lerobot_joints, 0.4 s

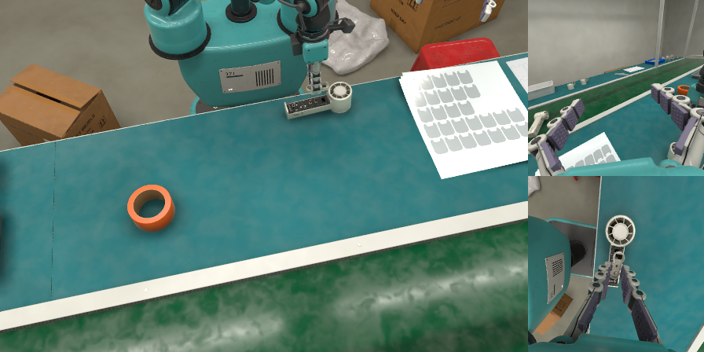R joints -47 9 130 3 87 -42, 310 135 854, 0 7 -100, 100 -2 0, 19. L joints 73 3 136 86 101 95, 358 390 1067, 88 -48 -7, -47 -88 11, 116. Torso joints 22. Camera 1051 -67 1714, -51 4 -86, 16 99 -4
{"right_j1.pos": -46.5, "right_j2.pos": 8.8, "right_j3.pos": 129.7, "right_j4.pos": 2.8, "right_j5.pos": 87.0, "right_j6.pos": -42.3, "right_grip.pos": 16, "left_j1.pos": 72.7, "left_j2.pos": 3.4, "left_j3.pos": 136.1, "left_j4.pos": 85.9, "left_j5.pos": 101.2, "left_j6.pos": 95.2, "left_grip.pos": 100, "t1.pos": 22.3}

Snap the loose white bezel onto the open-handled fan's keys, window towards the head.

{"right_j1.pos": -46.7, "right_j2.pos": 11.1, "right_j3.pos": 132.8, "right_j4.pos": 2.9, "right_j5.pos": 86.8, "right_j6.pos": -45.9, "right_grip.pos": 11, "left_j1.pos": 72.7, "left_j2.pos": 3.4, "left_j3.pos": 136.1, "left_j4.pos": 85.9, "left_j5.pos": 101.2, "left_j6.pos": 95.2, "left_grip.pos": 100, "t1.pos": 22.3}
